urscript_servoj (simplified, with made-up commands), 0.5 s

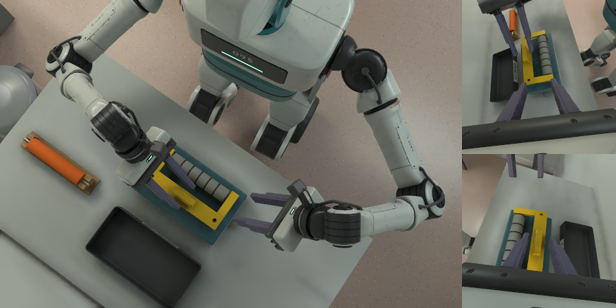R joints 67 26 -43 110 -99 89 -13, 461 9 142, 19 62 -76, 98 -14 14, 46. L joints 66 53 -31 112 -74 95 -44, 425 161 184, 14 -61 -78, -95 13 -28, 54. Torso joints 243. Base. Camera 498 146 1295, -15 -7 -99, -46 89 1
right: servoj([1.1708, 0.4612, -0.7572, 1.9202, -1.7349, 1.5505, -0.2318])
right: rq_move(163)
left: servoj([1.1586, 0.9292, -0.5403, 1.9608, -1.2845, 1.6602, -0.7760])
left: rq_move(147)
set_torso([0.243])
set_base([0.000, 0.000, 0.0000])

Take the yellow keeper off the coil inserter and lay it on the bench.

right: servoj([1.1326, 0.4645, -0.7787, 1.9237, -1.7674, 1.5154, -0.2490])
set_base([0.000, 0.000, 0.0001])
